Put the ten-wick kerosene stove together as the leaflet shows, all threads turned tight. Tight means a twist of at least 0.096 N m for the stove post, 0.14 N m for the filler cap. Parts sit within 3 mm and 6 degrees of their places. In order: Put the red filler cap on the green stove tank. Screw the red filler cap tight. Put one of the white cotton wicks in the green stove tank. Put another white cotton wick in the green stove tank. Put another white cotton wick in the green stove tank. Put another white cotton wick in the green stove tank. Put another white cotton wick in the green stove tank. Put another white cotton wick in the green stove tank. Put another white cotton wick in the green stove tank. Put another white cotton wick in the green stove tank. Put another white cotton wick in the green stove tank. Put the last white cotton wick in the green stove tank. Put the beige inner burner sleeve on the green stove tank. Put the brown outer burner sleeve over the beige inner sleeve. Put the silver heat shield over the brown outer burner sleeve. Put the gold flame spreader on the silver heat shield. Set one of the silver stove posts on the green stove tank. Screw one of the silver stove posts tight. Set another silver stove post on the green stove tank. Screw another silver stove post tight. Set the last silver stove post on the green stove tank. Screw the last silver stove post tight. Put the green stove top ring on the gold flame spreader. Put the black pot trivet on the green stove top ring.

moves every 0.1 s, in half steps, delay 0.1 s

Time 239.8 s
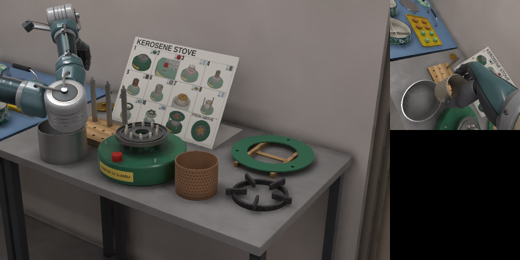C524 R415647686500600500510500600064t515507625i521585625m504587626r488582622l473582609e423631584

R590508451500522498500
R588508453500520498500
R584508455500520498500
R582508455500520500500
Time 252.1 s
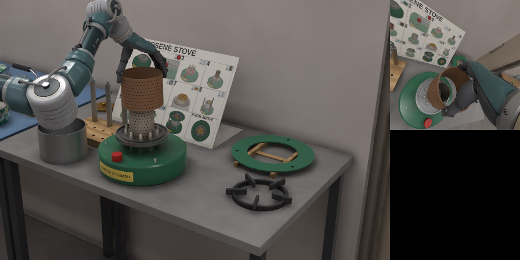C524 R463641661500600500584500554096t515484621i522611621m504610624r487607621l472604602e419624574

R498558500
R498556500
R496544500
R496532500500500500500
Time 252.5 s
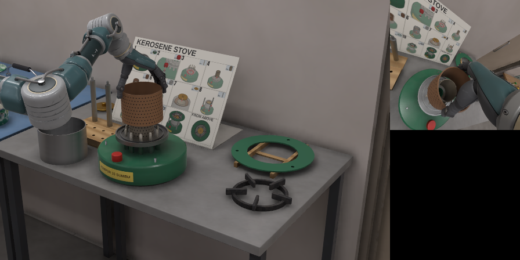C524 R463653662500600500584500554096t515484621i522611621m504610624r487607622l472604602e417622570

hold
R498504500
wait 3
R498502500
R496506500502500502500
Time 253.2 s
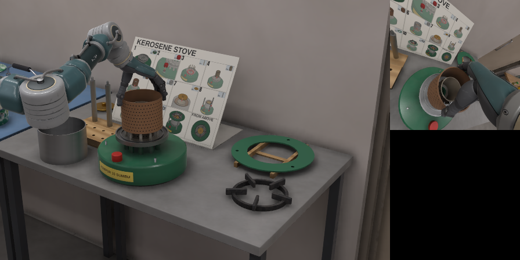C524 R463656662500600500584500554096t515484621i522611621m504610624r487607622l472604602e417622569

R496510500
R498510500
R498510500
R498510500
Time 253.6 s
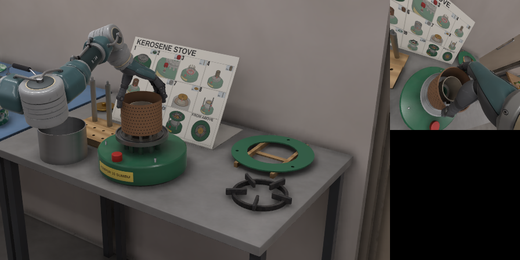C524 R463658662499600501584500554096t515484621i522611621m504610624r487607622l472604602e417622569

R496510500
R498510500
R498510500
R498508500
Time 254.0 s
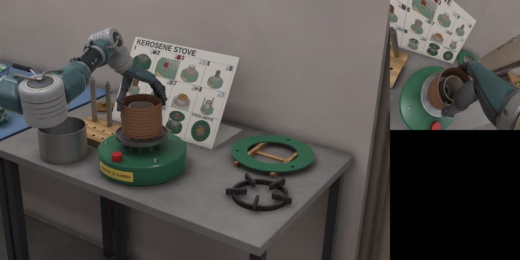C524 R463660662499600501584500554096t515484621i522611621m504610624r487607622l472604602e416622569

R496508500
R496510500
R498510500
R498510500
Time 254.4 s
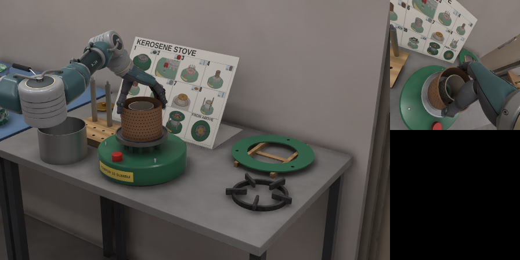C524 R463662662499600501584500554096t515484621i522611621m504610624r487607622l472604602e416621568

hold
R498500500
hold
hold
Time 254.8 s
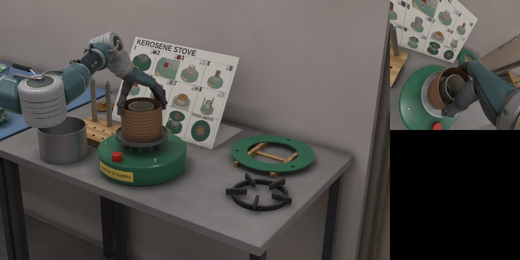C524 R463662662499600501584500554096t515484620i521610621m504610624r487607622l472604602e416622568

hold
Ri498496501m501494501
hold
Rt499503501i499497501m501495501r501496501
R496500500t500501500i500499500m500499500r500499500
R496498500t500499500i501501500m500501500r500501500
Rt500499499i500502499m500501499r500501499l500502499
R498494500t499498499i500502499m500502499r500502499l500503498
R498482500t499498498i500503498m500502498r500503498l500503498
R498472500t500495497i500507495m500508494r500508495l501505497
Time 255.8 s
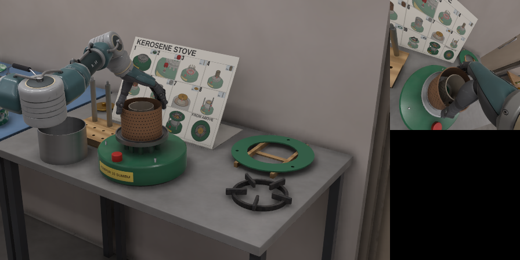C524 R463661661499600501584500554096t515481619i521613620m504612623r487609620l472606601e416621568

R498468500t500493497i500507496m500508494r501509494l500510492
R498472500t498495497i500504498r500509494l499509493
R498486500l499507495
Rt500499499
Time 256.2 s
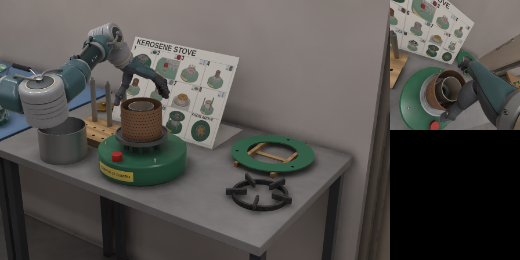C524 R463655661499600501584500554096t514474616i522620615m504620617r487619614l472615594e417622569

hold
hold
R490490502502496500500t501503502i500496503m500496503r500497502l500497503
R482480501504492498500t500509505i500491506m500490506r500491506l500492507
R466478499508482496500t500512507i500487508m500487508r500488508l500489508
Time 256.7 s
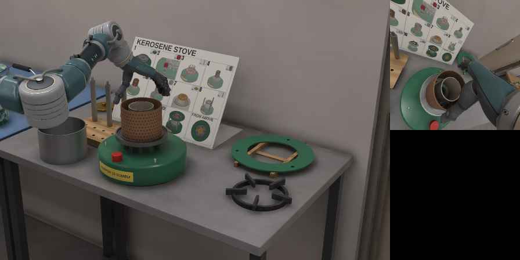C524 R462654662499600502583500556096t515475616i521618617m504618619r487619614l472614596e416620568

R450486496514474495500i500487506m500487505r500488506l500491506
R440494496516470495500t500506503i500486504m500488503r500488503l500491506
R436502495516468495500t500508503i500489502m500489501r500488501l500493504
R436506497518466495500t500512502i500491500m500488500r500489501l501494503
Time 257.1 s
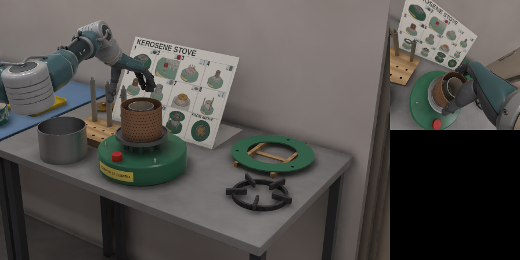C524 R452651661502599511571490570096t515487623i521600625m504602625r487603621l472601604e407605558

R438508496518468495500t500511501i500490500m500488500r500487500l501493503
R438510496518468495500t500510500i500488500m500488500r500488500l500490503
R438512498516466495500t500511500i500487500m500488500r500488500l500491503
R440512498516466493500t500512500i500488500m500488500r500488500l500491501
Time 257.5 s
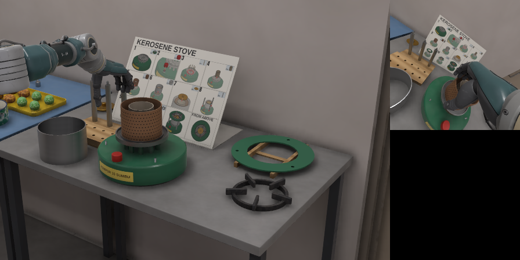C524 R439652661503597525551477583070t515501624i521586625m504586625r487587621l472590609e398597551

R440512498518468493500t500512500i500488500m500488500r500488500l500489500
R440514498518468495500t500511500i500488500m500488500r500488500l500489500
R440516498516468495500t500511500i500489500m500489500r500488500l500489500
R440518500516466493500t500510500i500495500m500495500r500495500l500490500
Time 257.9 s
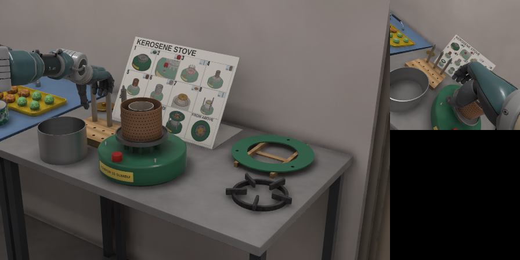C524 R427655661501593537529464589040t515515624i521570625m504571625r487572622l472577609e393601545

R440520500516466493500t500510500i500497500m500496500r500496500l500495500
R440524500518466493500t500501500i500497500l500497500
R442528500518466493500t501505499i500495499m500497499
R442536500516466493500t500504500i499500500m499500500
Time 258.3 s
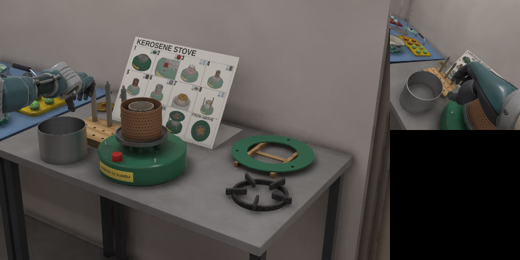C524 R414659661495587548504452587026t515524624i521565625m504565625r487566622l472569609e389616540

R444546500516468495500t500504500i500499500m500499500l500499500
R454556500512474496500t500501500i500502500m500501500
R468560501508482496500t500501500i500501500
R484552499504490496500
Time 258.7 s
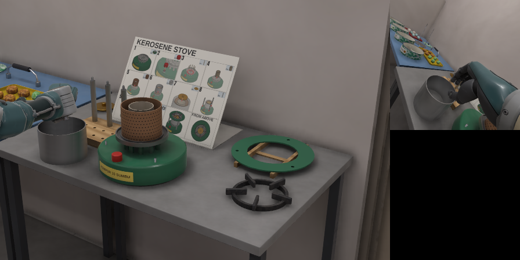C524 R403669661488582555485443581022t515528624i521564625m504565625r487566622l472568609e389627540

R494536500
R498520500500500500500
hold
hold
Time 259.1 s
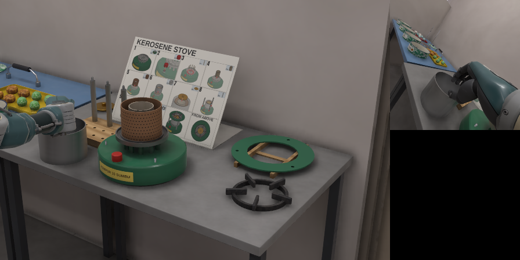C524 R402675661487582556482442580022t515529624i521565625m504566625r487566622l472568609e389629541

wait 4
R498502502
hold
R500502502
hold
hold
R504514500
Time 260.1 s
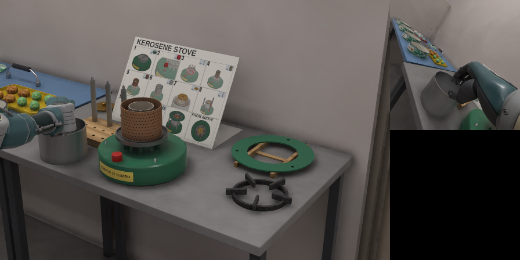C524 R402675661487582556482442580022t515529624i521565625m504566625r487566622l472568609e389629541

R512528498
R514542499
R510550498
R506546500
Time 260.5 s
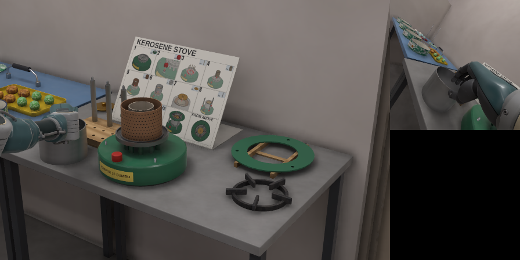C524 R405683660487582556482443580022t515529624i521565625m504566625r487566622l472568609e391632543

R502534500
R498518500
hold
hold
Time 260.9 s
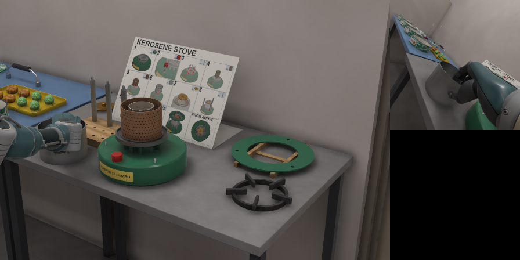C524 R405688660487582556482443580022t515529624i521565625m504566625r487566622l472568609e391634543

Rt500502500i500498500m500498500r500497500l500497500
Rt500505500i500496500m500496500r500495500l500495500
Ri500495500m500496500r500495500l500494500
Rt500504500i500495500m500496500r500497500l500494500
Rt500504500i500495500m500496500r500500499l500494500
Rt500504500i500495500m500496500r500501500l501494500
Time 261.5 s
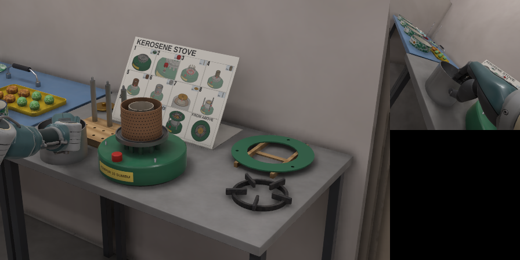C524 R405688660487582556482443580011t515534624i521559625m504561625r487562622l472560609e391634543

Rt500504500i500495500m500495500r500501500l501494500
Rt500504500i500500499m500495500l500495500
Rt499500500i500501499m500495500
Rm500495500
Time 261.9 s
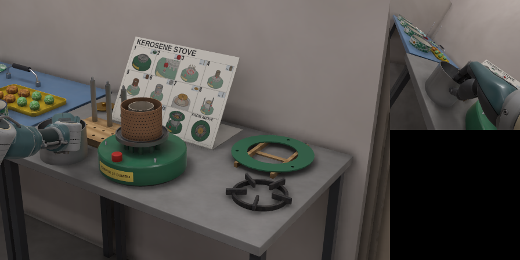C524 R405688660487582556482443580004t515537625i521557625m504555625r487563622l472553610e391634543

Rt500505498i500496499m500500499r500499500
Rt501514495i500492498m500498498r500498499
Rt502520492i499490497m500497497r500497499
Rt502519493i499490497m500495498
Ri499489496m500494497
Rt501516494
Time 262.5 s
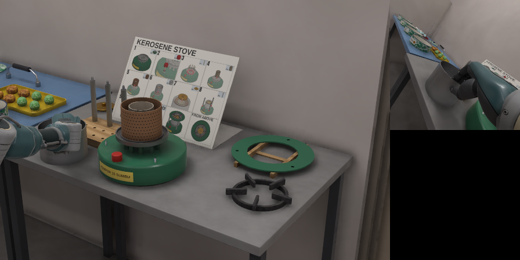C524 R405688660487582556482443580000t516541623i521556625m504554625r487561621l472553609e391634543

hold
Rr501498500
hold
R498498502
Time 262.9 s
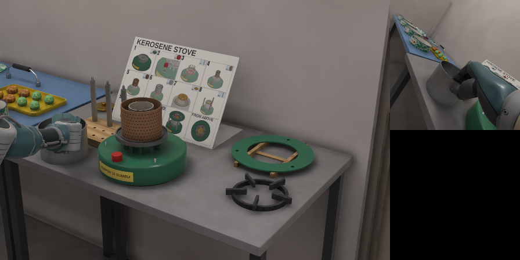C524 R405688660487582556482443580000t516541623i521556625m504554625r488560621l472553609e391634543

R498486502
R500470500
R500448498
R500430498
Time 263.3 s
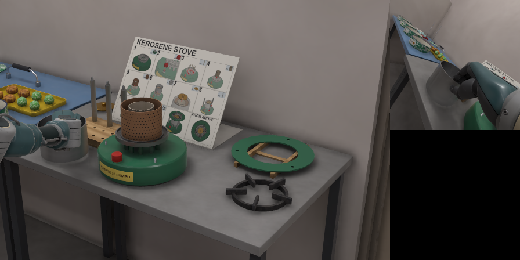C524 R406683660487582556482443580000t516541623i521556625m504554625r488560622l472553609e390631542

R502414498500502500500
R506406498t501515494r500498499
R508402496500504500500
R514402495500504500500
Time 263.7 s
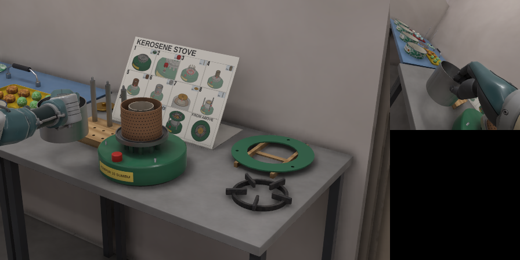C524 R407664660488582556483443580000t516541623i521556625m504554625r488560621l472553609e387625539

R520402493500506500500
R528404493500510500500
R538410489500512500500
R549418484498516500500
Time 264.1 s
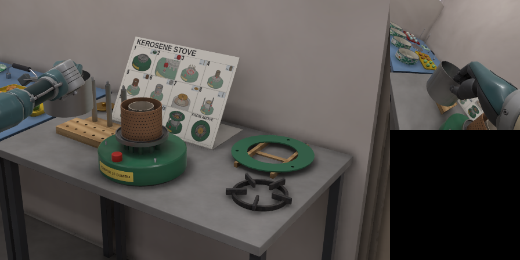C524 R412643658491583556488444582000t516541623i521556625m504554625r488559621l472553609e386622538

R563434478498520500500
R575450475498524500500
R585472471498526500500
R587490471498526500500
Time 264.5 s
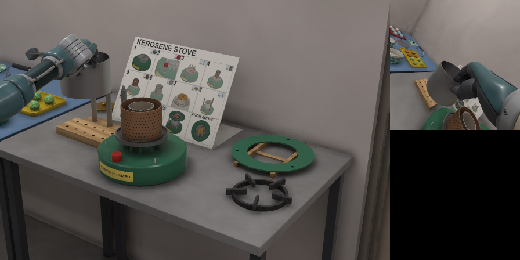C524 R427629653500584555501445584000t516541623i521556625m504554625r488559621l472553609e386619539

R587498471498528498500
R583502473498526498500
R575506475498524498500
R565508479498522498500
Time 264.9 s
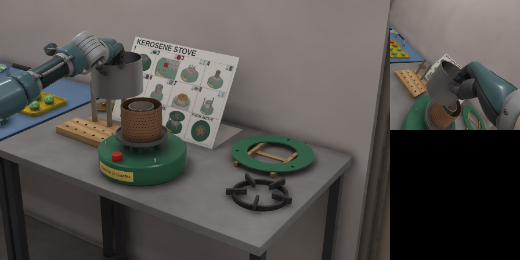C524 R446629646510585552517447583000t516541623i520556625m504554625r488559621l472553609e388617539

R545510484498516500500
R526514491500510500500
R512520496
R502520498
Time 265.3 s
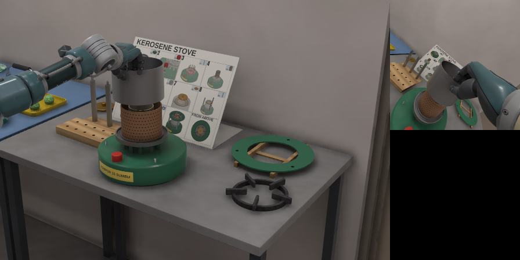C524 R456632643515585550526448581000t516541623i520556625m504554625r488559621l472553609e388616540

R498514500500500498500t500514494i500488495
hold
hold
hold
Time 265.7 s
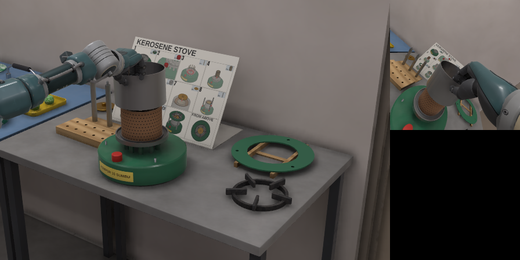C524 R456635643515585550525448581000t516541623i522555625m504554625r488559621l472553609e388616540

hold
R500506504502500502500
R504516508502500506500
R504530508500500504500
